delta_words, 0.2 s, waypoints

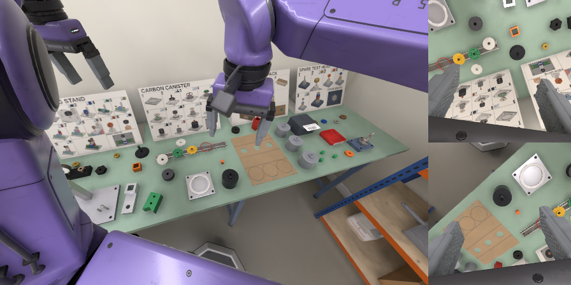R 49 232 227, 0 100 0, -97 0 25, 94. L -326 178 370, 0 100 0, -97 0 25, 94. Base. Camera 648, 0 76 65, 100 0 0

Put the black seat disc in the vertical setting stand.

R right 1 near 1 tipaway 0 L right 1 up 1 near 1 tipaway 0 B519499431
